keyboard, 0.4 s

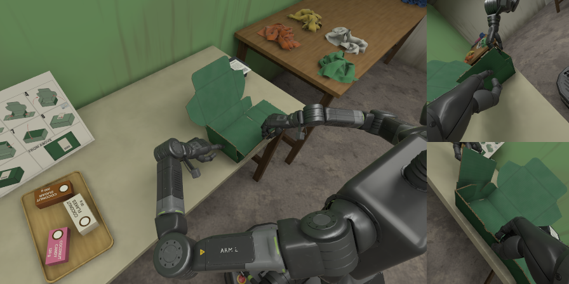R 311 811 668, -10 99 5, -91 -11 40, 0, tips 17 42 124, 21 56 126, 2 50 124, -12 45 120, -27 50 109. L 41 804 523, 16 98 14, -72 22 -66, 0, tips 38 -83 86, 30 -137 104, 5 -41 64, -10 -38 58, -21 -38 55. Base. Camera 1644, 8 79 61, 100 -10 0

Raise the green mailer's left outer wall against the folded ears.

L> r1 index -10 -7 -10
